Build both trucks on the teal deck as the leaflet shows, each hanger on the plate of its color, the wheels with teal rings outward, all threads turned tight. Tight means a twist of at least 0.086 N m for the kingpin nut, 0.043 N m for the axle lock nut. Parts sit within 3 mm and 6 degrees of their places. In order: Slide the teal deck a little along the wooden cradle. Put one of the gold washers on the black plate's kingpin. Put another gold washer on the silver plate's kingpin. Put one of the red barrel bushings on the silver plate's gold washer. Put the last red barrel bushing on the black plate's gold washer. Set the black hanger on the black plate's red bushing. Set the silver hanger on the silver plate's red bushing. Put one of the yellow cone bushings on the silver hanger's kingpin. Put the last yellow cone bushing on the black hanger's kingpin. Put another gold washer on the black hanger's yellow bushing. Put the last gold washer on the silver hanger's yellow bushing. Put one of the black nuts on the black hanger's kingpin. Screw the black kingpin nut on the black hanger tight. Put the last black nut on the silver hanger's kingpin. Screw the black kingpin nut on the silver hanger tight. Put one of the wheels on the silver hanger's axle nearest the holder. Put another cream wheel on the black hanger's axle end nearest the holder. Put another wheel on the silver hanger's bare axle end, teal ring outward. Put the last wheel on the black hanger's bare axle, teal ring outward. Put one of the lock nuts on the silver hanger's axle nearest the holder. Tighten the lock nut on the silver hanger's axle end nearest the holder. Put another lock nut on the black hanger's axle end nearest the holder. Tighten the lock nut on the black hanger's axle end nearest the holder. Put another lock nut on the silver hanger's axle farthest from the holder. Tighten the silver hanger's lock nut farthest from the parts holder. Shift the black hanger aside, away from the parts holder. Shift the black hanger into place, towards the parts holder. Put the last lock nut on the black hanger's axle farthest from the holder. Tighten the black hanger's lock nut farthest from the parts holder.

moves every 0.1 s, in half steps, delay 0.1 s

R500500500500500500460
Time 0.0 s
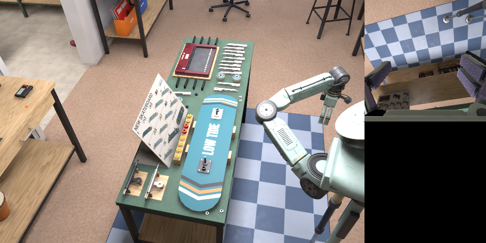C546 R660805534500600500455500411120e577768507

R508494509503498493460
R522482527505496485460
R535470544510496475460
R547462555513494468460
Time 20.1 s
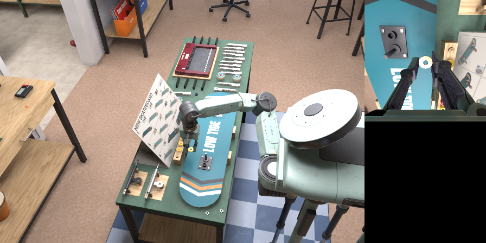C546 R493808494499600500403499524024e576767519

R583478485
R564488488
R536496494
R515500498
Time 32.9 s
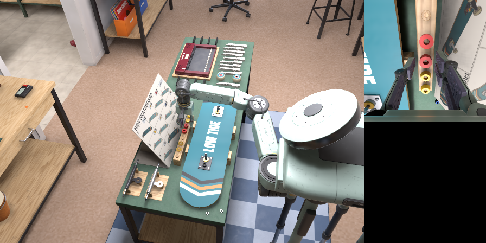C546 R485822546500600500403500524040e570775521

hold
R500500500500500500473
hold
hold
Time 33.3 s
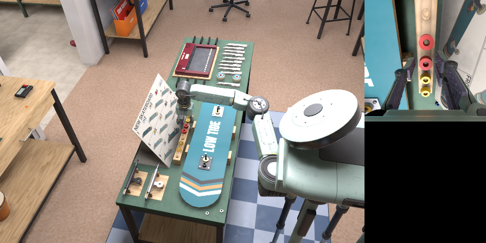C546 R485823546500600500403500524039e571775521

hold
hold
hold
hold
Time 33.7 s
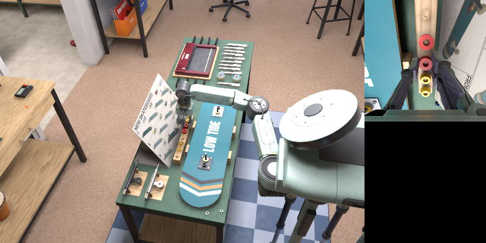C546 R485823547500600500403500524023e571775521

hold
R504476502
R513452506
R540440522
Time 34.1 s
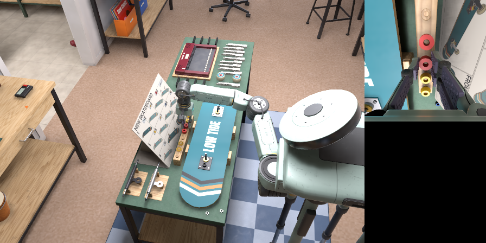C546 R485822547500600500403500524022e571775521

R567444538
R582450547
R588454549
R589464550
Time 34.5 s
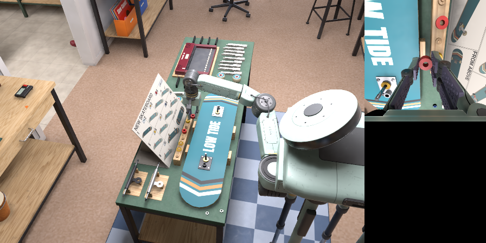C546 R497810553500600500403500524022e578770520

R593472553
R596484555
R593492553
R581498546
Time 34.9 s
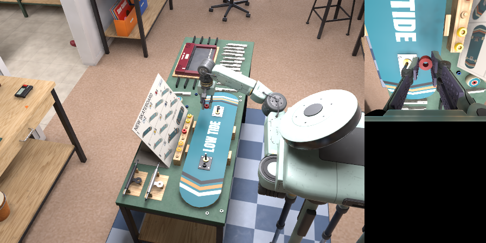C546 R516804564500600500403500524022e590768518

R562500534
R533500519
R511500507
hold
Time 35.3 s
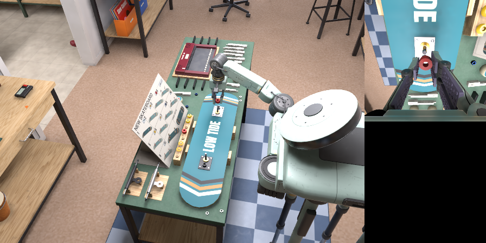C546 R529803571500600500403500524022e596768517

hold
R498510485
R496520474
R496524479
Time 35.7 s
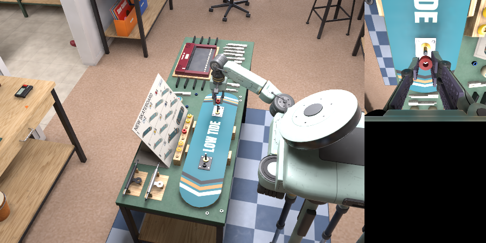C546 R529805570500600500403500524022e597769517

R496524490
R499536498
R500548500
R500552500
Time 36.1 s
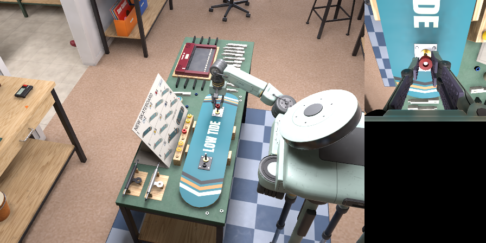C546 R529811568500600500403500524022e600771517

R500542500
R500526500
hold
hold
